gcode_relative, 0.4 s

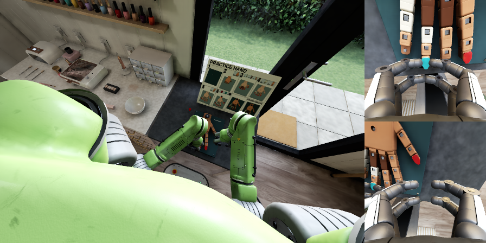R 362 -115 88, 0 0 -100, 21 -98 0, 22, tips 19 -19 131, 18 19 130, -18 18 130, -18 -18 131. L 294 43 28, -9 -2 -100, -10 -99 2, 10, tips 19 13 131, 18 -13 131, -18 -6 131, -18 5 131. Base. Camera 89 23 759, 41 17 -90, 38 -93 0

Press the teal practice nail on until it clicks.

T2 G91 G1 X-0.1 Y-0.3 Z-1.2 A0.0 B0.0 C0.0 S0.2
